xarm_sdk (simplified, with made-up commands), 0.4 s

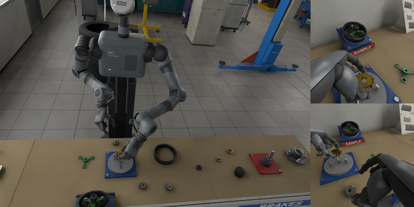R 368 -64 100, 28 53 -80, 82 -56 -8, 35, tips 17 11 124, 27 82 125, 6 44 75, -13 40 67. L 551 10 92, -19 -53 -83, -97 24 7, 25, tips 16 -17 123, 26 -72 125, 6 -45 63, -14 -43 56. Base. Camera 1276 1 1034, -77 16 -62, 10 99 13
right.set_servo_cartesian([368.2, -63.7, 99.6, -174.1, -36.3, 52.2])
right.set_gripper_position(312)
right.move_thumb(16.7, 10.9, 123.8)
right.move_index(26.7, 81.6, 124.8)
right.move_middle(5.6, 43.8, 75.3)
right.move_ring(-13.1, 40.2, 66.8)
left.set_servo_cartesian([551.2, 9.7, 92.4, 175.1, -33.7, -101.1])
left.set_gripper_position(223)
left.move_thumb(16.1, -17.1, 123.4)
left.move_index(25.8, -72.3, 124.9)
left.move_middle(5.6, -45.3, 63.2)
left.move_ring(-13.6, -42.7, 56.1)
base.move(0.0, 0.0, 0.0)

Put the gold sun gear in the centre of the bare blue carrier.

right.set_servo_cartesian([367.8, -63.7, 99.7, -174.1, -36.3, 52.2])
right.set_gripper_position(311)
right.move_thumb(16.8, 10.8, 123.8)
right.move_index(26.4, 81.7, 124.8)
right.move_middle(5.6, 43.9, 75.9)
right.move_ring(-13.1, 40.2, 66.1)
left.set_servo_cartesian([551.4, 13.4, 85.4, 175.2, -33.7, -101.2])
left.set_gripper_position(93)
left.move_thumb(20.1, -37.2, 119.4)
left.move_index(23.9, -51.7, 119.0)
left.move_middle(5.6, -45.1, 63.9)
left.move_ring(-13.4, -42.2, 56.1)
